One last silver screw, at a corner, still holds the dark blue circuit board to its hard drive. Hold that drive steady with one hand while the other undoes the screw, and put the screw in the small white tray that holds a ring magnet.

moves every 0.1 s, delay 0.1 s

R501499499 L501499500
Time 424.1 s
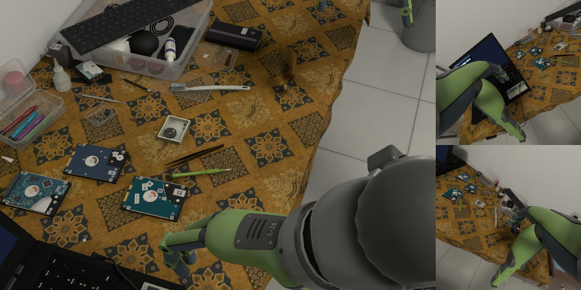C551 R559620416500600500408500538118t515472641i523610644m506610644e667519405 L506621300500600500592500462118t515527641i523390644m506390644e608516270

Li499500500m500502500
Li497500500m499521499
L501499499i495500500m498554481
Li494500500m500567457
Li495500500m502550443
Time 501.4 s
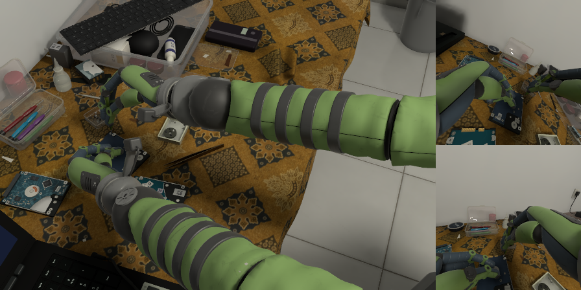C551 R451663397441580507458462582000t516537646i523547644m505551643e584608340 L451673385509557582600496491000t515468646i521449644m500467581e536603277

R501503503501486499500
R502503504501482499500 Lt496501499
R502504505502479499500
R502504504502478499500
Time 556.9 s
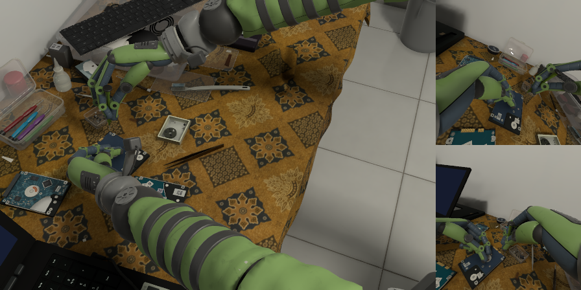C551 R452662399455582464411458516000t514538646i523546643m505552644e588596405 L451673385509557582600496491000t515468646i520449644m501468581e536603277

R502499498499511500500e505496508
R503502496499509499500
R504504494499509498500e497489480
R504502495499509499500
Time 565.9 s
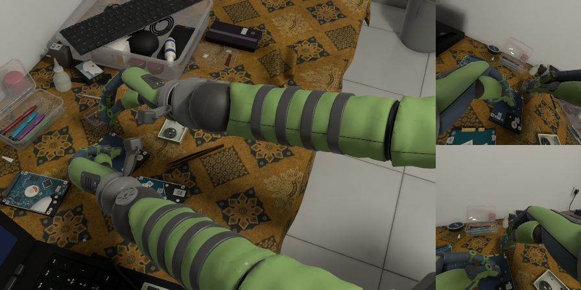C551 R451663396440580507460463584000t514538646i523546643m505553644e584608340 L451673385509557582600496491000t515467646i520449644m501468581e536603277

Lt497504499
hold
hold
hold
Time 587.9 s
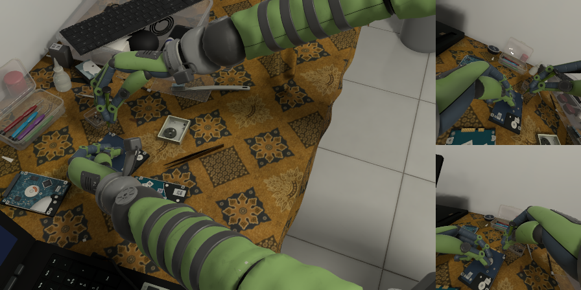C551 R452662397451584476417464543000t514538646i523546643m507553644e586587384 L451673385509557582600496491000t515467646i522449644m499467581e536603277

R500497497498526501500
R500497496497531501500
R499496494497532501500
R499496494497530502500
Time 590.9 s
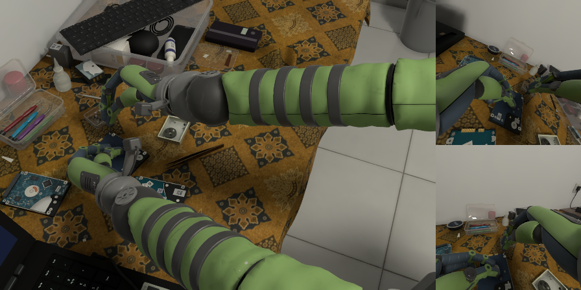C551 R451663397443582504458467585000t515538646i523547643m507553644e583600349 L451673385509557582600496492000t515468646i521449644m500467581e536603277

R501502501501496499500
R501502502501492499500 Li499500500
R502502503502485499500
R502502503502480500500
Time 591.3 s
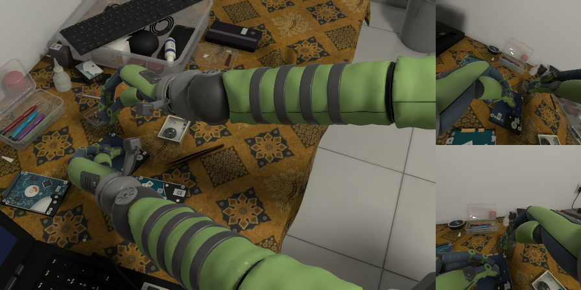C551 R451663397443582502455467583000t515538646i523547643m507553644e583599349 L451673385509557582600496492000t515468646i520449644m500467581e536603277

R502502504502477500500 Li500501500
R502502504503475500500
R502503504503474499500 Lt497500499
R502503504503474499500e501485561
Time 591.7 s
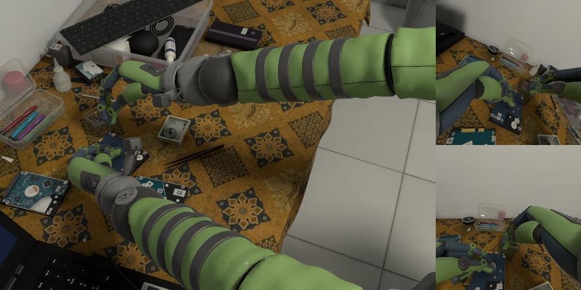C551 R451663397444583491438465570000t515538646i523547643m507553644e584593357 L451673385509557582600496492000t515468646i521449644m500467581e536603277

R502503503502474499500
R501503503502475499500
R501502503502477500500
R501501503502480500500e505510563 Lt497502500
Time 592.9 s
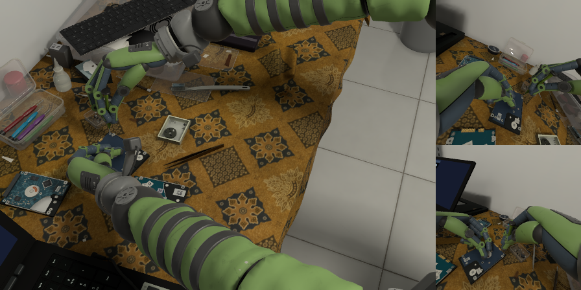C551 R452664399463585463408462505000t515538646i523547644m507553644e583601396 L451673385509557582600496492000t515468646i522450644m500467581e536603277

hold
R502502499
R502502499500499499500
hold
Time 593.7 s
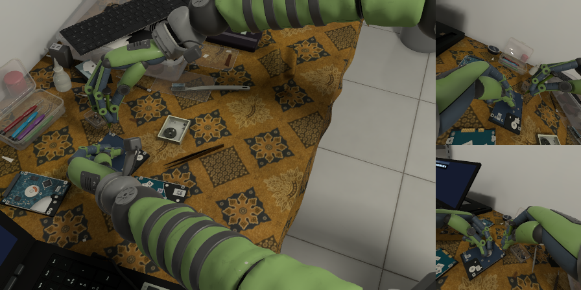C551 R452664399465585461407462500000t515538646i523547644m507554644e583604397 L451673385509557582600496492000t515468646i521450644m499467581e536603277

R503494499
R502493499500500500500 L502501500
R501494499500503500500 L501501500i499500500
R501496499499507500500
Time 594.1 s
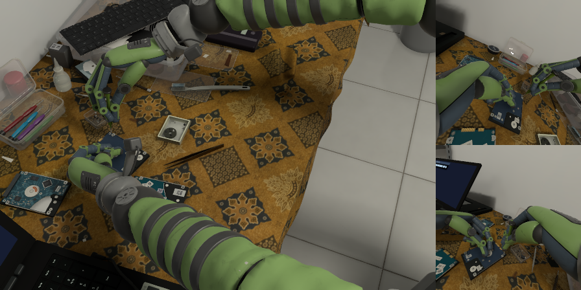C551 R452663399466586461407463500000t515538646i523547644m507553644e583603397 L451673385509557582600496491000t515467646i522450644m499467581e536603277

R501497499498514501500 L501502500t497502500
R502498498498519501500
R503500498498520500500 Lt497503500
R503500497498517500500i499495498m499484491
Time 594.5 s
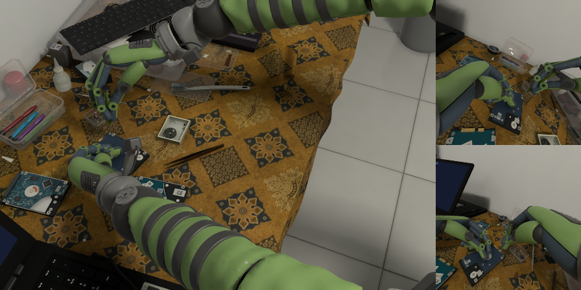C551 R452662399460585464408462512000t515538646i523547644m507553644e585596395 L451673385509557582600496491000t515467646i521450644m499467581e536603277

R503500498499515500500
R503499498499514500500
R503500497499514500500
R503501497498515499500
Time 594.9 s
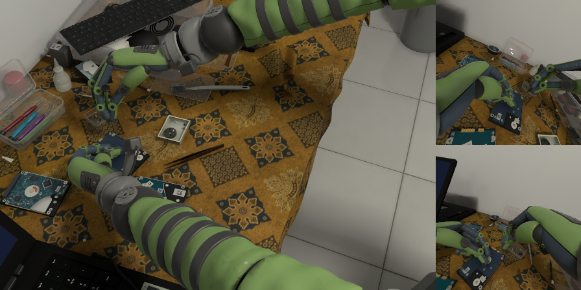C551 R452662398454584471412462530000t515538646i523547644m507553644e587590394 L451673385509557582600496492000t515468646i521450644m499467581e536603277

R503501496498517500500
R502500497498520500500
R501498496498521501500
R500497497497525501500
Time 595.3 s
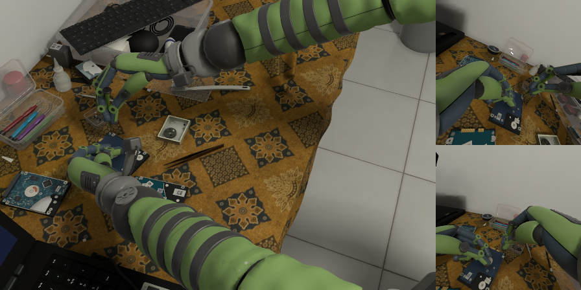C551 R452663398450584478419464546000t515538646i523547644m507553644e586587381 L451673385509557582600496492000t515468646i521450644m499467581e536603277

R500497496497530501500
R500496495497533501500
R500496494497532501500
R500498495497526501500
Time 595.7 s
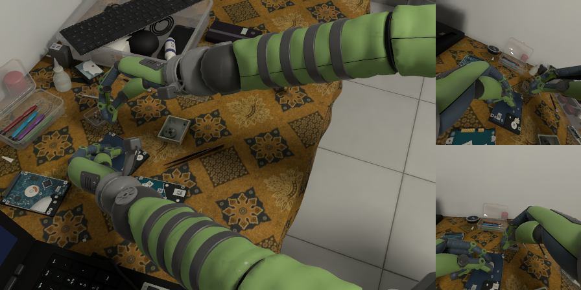C551 R452663398446583489434466567000t515538646i523547644m507553644e584591359 L451673385509557582600496492000t515468646i521450644m499467581e536603277

R499500496498519501500
R500502498499512501500
R500502499
R501503500
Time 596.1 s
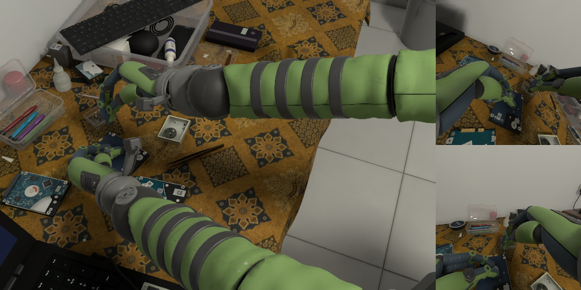C551 R451662397443582502457468584000t515538646i523547644m507553644e584598349 L451673385509557582600496492000t515468646i521450644m499467581e536603277

R501503501
Li501500500
hold
hold
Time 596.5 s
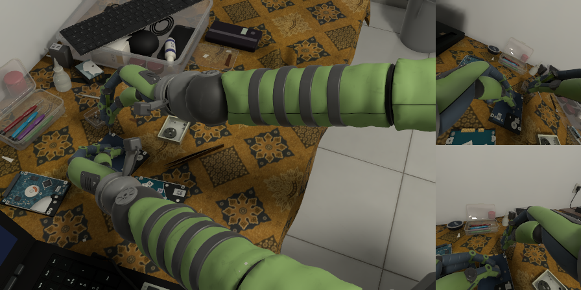C551 R451663397443582504459468585000t515538646i523547644m507553644e583600349 L451673385509557582600496492000t515468646i522450644m499467581e536603277

hold
Li499500500
hold
Lt497501499
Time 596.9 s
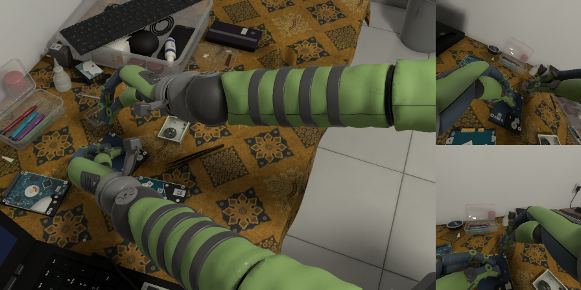C551 R451663397443582504458468585000t515538646i523547644m507553644e583600349 L451673385509557582600496492000t515468646i522450644m499467581e536603277

hold
hold
hold
Li499500500m501500500
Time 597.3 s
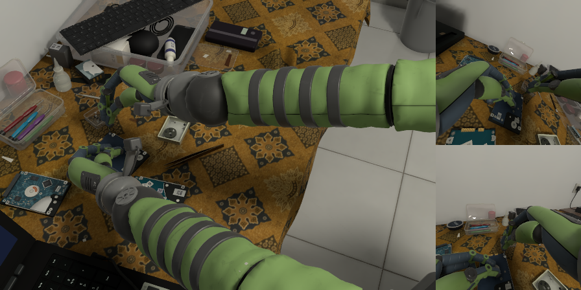C551 R451663397443582504458468585000t515538646i523547644m507553644e583600349 L451673385509557582600496491000t515467646i522450644m499467581e536603277

hold
Lt496503500
hold
hold
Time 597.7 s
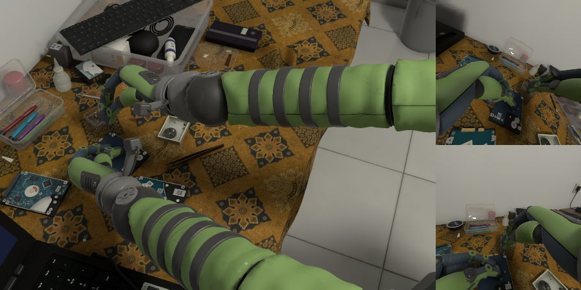C551 R451663397443582504458468585000t515538646i523547644m507553644e583600349 L451673385509557582600496491000t515468646i521449644m500468581e536603277

R501501500
R501502500
R501502501500497500500
R502502501501492500500
R502502502502486499500
R502502503502480499500
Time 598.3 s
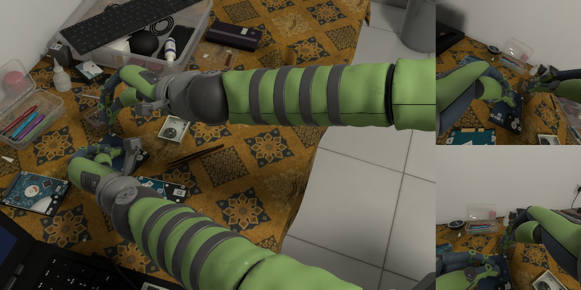C551 R451663397443582502456467584000t515538646i523547644m507553644e583600349 L451673385509557582600496492000t515468646i521449644m500468581e536603277

R502502504502477499500
R502503504502475499500 Lt497501499
R502503504503475500500 Li499500500
R502503504503474500500e501485560
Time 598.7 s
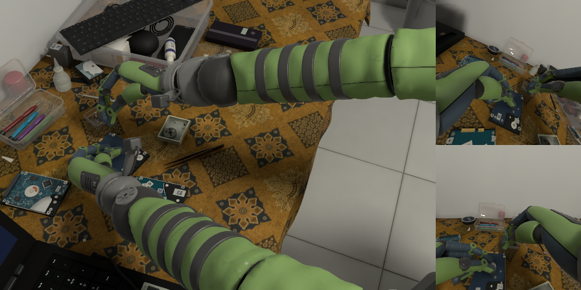C551 R451664397445583492438465570000t515538646i523547644m507553644e584593357 L451673385509557582600496492000t515468646i521449644m500468581e536603277

R502503504502474499500e503489569
R502504504502475499500e505495579
R502503503502478499500e506502578 Lt497503500
R502502503502481500500e506508568
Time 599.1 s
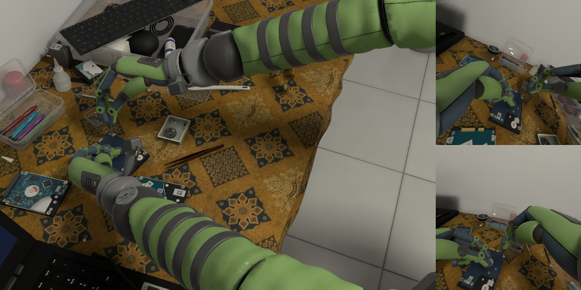C551 R451664397449584480421463549000t516538646i524547644m507553644e585588376 L451673385509557582600496492000t515467646i520449644m500468581e536603277

R501501503501484500500e504513550
R501501503501484500500 Li500501500
R501501503501482500500
R501501503502478500500
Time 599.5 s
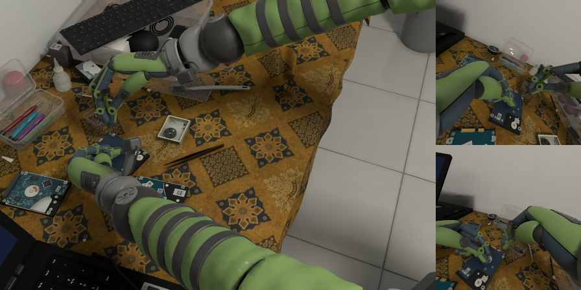C551 R451664398454584472413462531000t516538646i524547644m507553644e587590394 L451673385509557582600496492000t515468646i520449644m500468581e536603277

R501501503502476499500
R501502503503477499500
R502502502502483499500
hold
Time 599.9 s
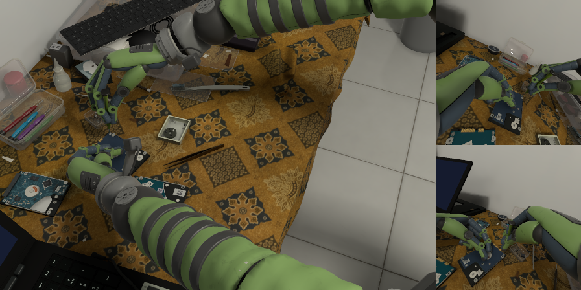C551 R451664398462585464408462508000t516538646i524547644m507553644e584600396 L451673385509557582600496492000t515468646i520449644m500468581e536603277

hold
hold
hold
hold
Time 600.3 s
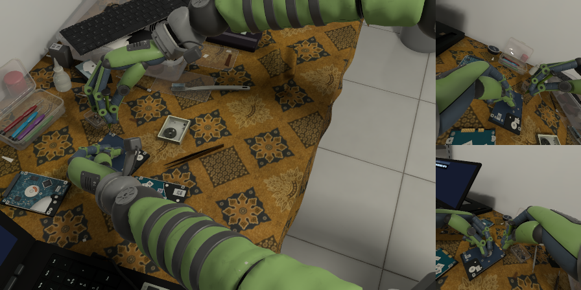C551 R452664399465585461407462500000t515538646i524547644m507554644e583604397 L451673385509557582600496492000t515468646i520449644m500468581e536603277

hold
hold
hold
hold
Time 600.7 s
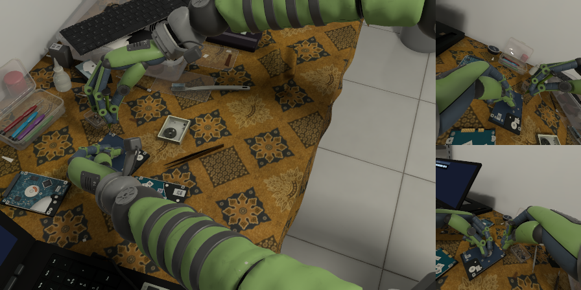C551 R452664399465585461407462500000t515538646i524547644m507554644e583604398 L451673385509557582600496492000t515468646i520449644m500468581e536603277

hold
hold
Lt497501500
hold
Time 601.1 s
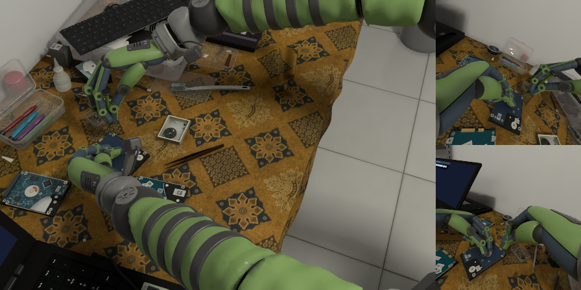C551 R452664399465585461407462500000t515538646i524547644m507554644e583604398 L451673385509557582600496492000t515468646i520449644m500468581e536603277

hold
hold
hold
Lt497501499
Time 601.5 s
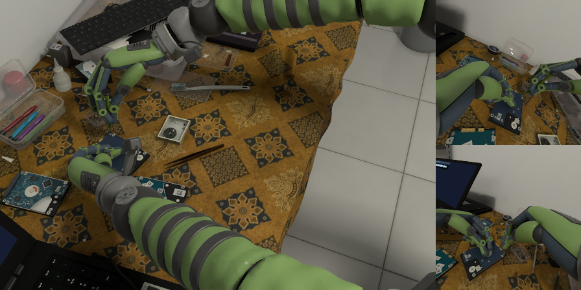C551 R452664399465585461407462500000t515538646i524547644m507553644e583604398 L451673385509557582600496492000t515468646i520449644m500468581e536603277

hold
hold
R502499500
R503496500
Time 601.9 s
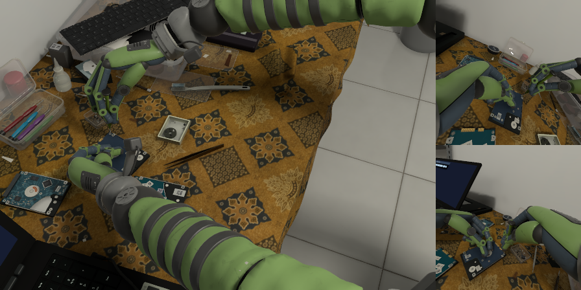C551 R452664399465585461407462500000t515538646i524547644m507554644e583604398 L451673385509557582600496491000t515468646i520449644m500468581e536603277

R503494499
R502493499
R501494500500503500500
R501496500499507500500
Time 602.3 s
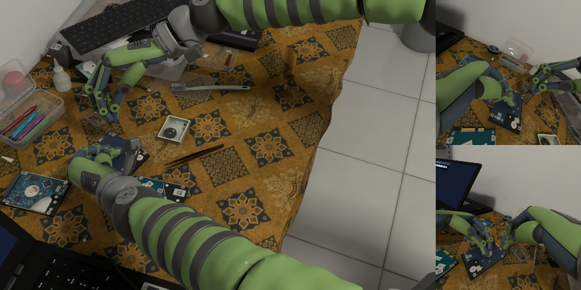C551 R452663398465586461407462500000t515538646i524547644m507553644e583603397 L451673385509557582600496491000t515467646i520449644m500468581e536603277

R502497499498514500500
R502498498498519500500 Lt496502500
R503499497498519500500
R503500498498516500500 Lt496502500
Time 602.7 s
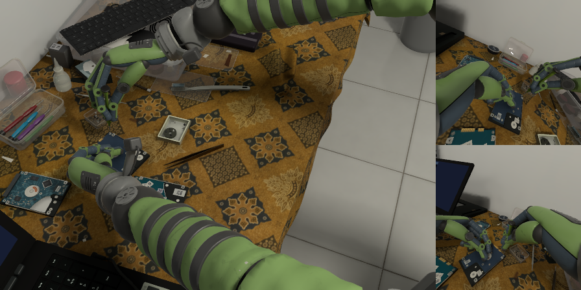C551 R452662398461585464408462512000t515538646i524547644m507553644e585596396 L451673385509557582600496491000t515468646i520449644m500468581e536603277

R503500498499513500500
R502499498499512501500
R502500498499512500500
R503500498499512500500
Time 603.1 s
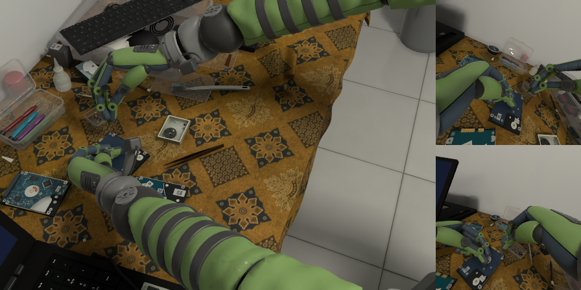C551 R452662398455584470412462528000t515538646i524547644m507553644e587590395 L451673385509557582600496492000t515468646i520449644m500468581e536603277

R503501496498513499500
R503501495498516500500
R502500497498519500500 Lt497501500
R502498497498520501500 Lt497501499
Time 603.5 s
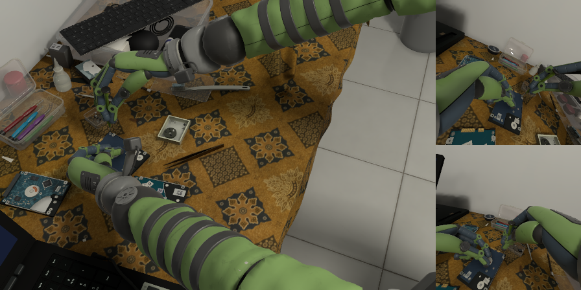C551 R452663398451584475417464542000t515538646i524547644m507553644e586587387 L451673385509557582600496492000t515468646i520449644m500468581e536603277

R501497498498523501500
R500497497497528501500
R499496495497532501500
R499496494497532501500
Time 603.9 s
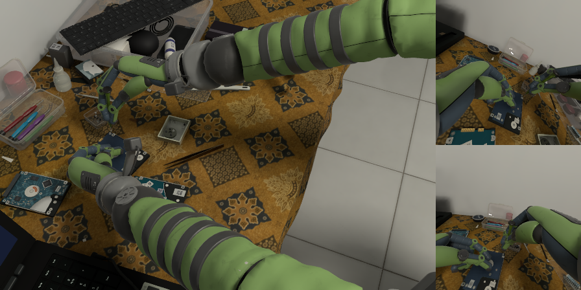C551 R452663398446583486430465562000t515538646i524547644m507553644e585589365 L451673385509557582600496491000t515468646i520449644m500468581e536603277

R500498494497527501500
R500500496498521501500t503518498 Lt497502500
R500502498499514501500
R500502499
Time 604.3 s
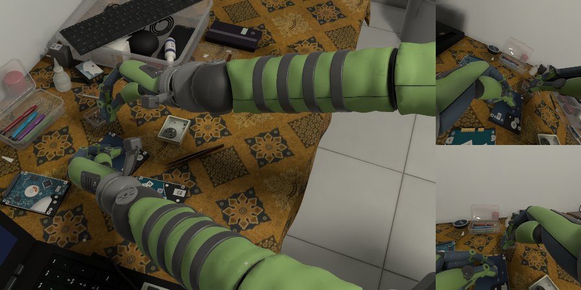C551 R451662397444583500453468582000t516538646i524547644m507553644e584597350 L451673385509557582600496491000t515468646i520449644m500468581e536603277

R501503500500503500500 Lt497502500
R501503501
hold
hold
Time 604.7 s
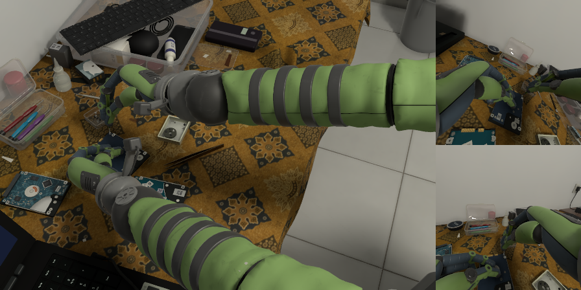C551 R451663397443582504458468585000t516538646i523547644m507553644e583600348 L451673385509557582600496492000t515468646i520449644m500468581e536603277

R501500500 L502501500
hold
L502502500
hold
Lt497501499
R501501500
R501502500
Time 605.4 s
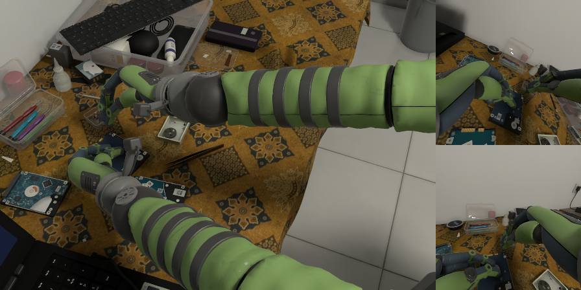C551 R451664397443582504458468585000t516538646i523547644m507553644e583600348 L451673385509557582600496492000t515468646i520449644m500468581e536603277

R502502501500496500500
R502502501501492500500t501518497
R502502503501486500500
R502502503502481499500
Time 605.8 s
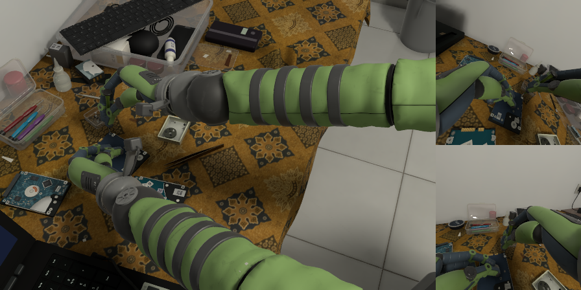C551 R451664397443582502456467583000t516538646i523547644m507554644e583600349 L451673385509557582600496491000t515467646i520449644m500468581e536603277

R503502505502477499500 Lt497503500
R503502504503475499500
R502503504503474500500
R502503504503474499500
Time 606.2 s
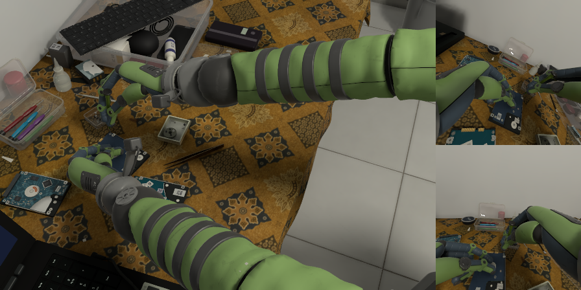C551 R451664397444583492438465570000t516538646i523547644m507553644e584593357 L451673385509557582600496492000t515468646i520449644m500468581e536603277

R502503504502475499500
R502503504502476499500e505495579
R502503503502479500500e506503575
R502502502501483500500e507508565
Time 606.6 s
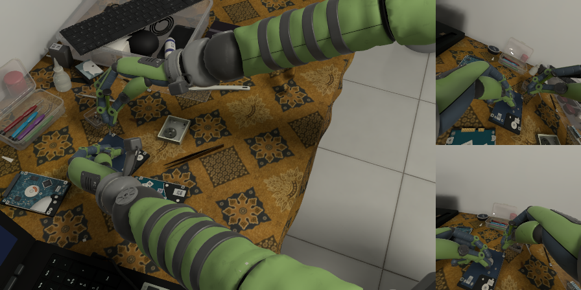C551 R452664398449584480421464549000t516538646i524547644m507554644e585588378 L451673385509557582600496492000t515468646i520449644m500468581e536603277

R502502502501487500500
R501501502501489500500
R501501502501490500500 Li500501500
R501501503501488500500
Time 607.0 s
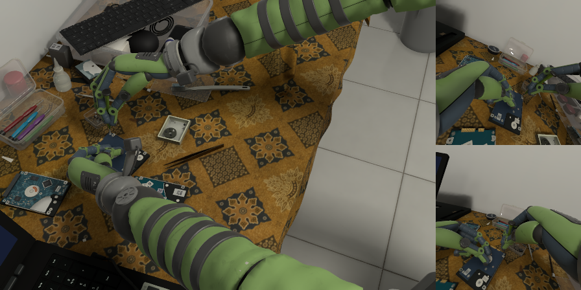C551 R452664398453584473414463534000t516538646i524547644m507554644e587590395 L451673385509557582600496492000t515469646i520449644m500468581e536603277

R501501503501483500500t500518497i498495498 Lt497501500
R501501503502479499500
R501501503503476499500
R501501502503478499500
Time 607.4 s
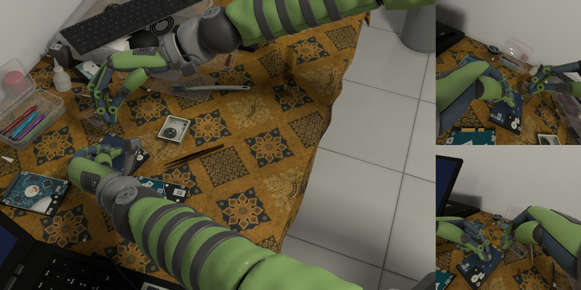C551 R451664398457584467410462519000t516538646i523547644m507553644e586595398 L451673385509557582600496492000t515468646i521449644m500468581e536603277

R502502501502485499500
hold
Lt498500500
L501501500
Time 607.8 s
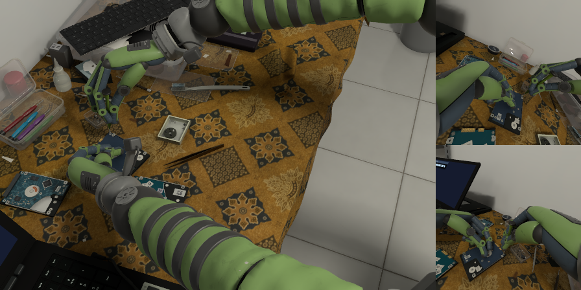C551 R452664399465585462407462500000t516538646i523547644m507554644e583604398 L451673385509557582600496492000t515469646i521449644m500468581e536603277

L501502500
hold
Lt498500499
hold
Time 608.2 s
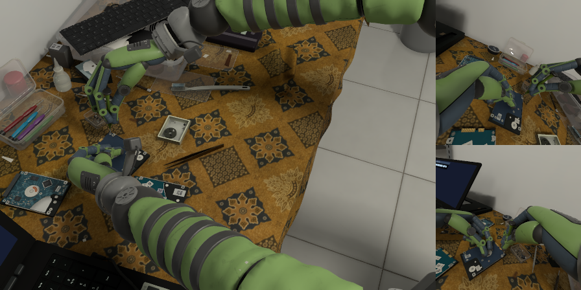C551 R452664399465585461407462500000t516538646i523547644m507554644e583604399 L451673385509557582600496491000t515469646i521449644m500468581e536603277

hold
hold
hold
Lt497501500
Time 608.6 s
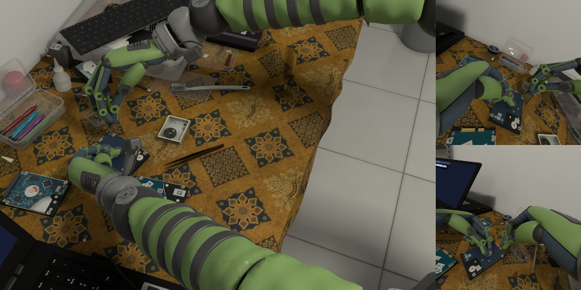C551 R452664399465585461407462500000t516538646i523547644m507554644e583604399 L451673385509557582600496491000t515467646i521449644m500468581e536603277

hold
hold
hold
hold
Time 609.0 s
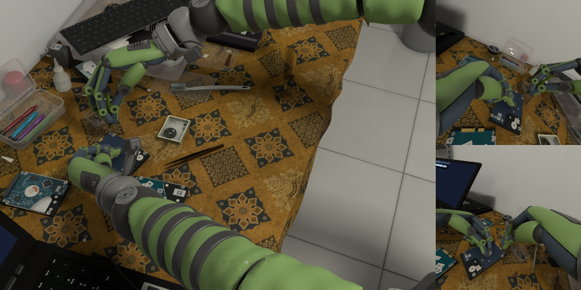C551 R452664399465585461407462500000t516538646i523547644m507554644e583604399 L451673385509557582600496491000t515468646i521449644m500468581e536603277

hold
hold
hold
Li499500500
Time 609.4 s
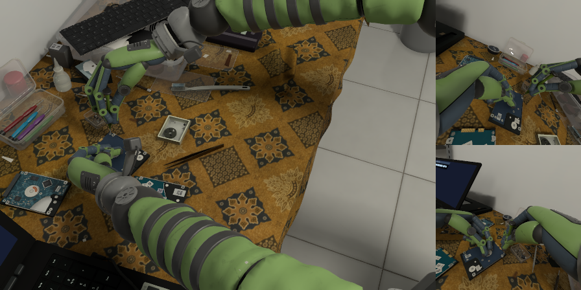C551 R452664399465585461407462500000t516538646i523548644m507554644e583604399 L451673385509557582600496492000t515468646i521449644m500468581e536603277

R502501500 Lt496501500
R502499500
R502496500
R502494499 Lt497501499
